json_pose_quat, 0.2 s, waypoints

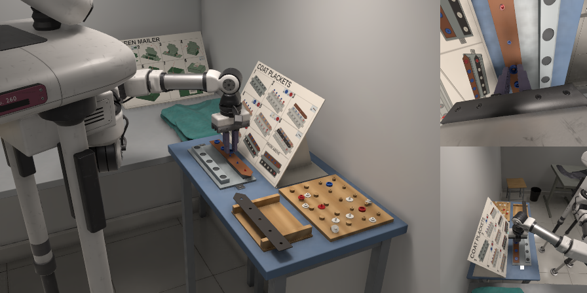R 704 6 54, 0 -1 -100, -95 31 0, 17. Camera -254 -898 741, 63 63 -46, 70 -71 -1
{"arm": {"position": [0.704, 0.006, 0.054], "rotation": [0.003, 0.587, -0.810, 0.003], "gripper": 0.017}}

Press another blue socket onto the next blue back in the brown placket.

{"arm": {"position": [0.704, 0.006, 0.051], "gripper": 0.000}}
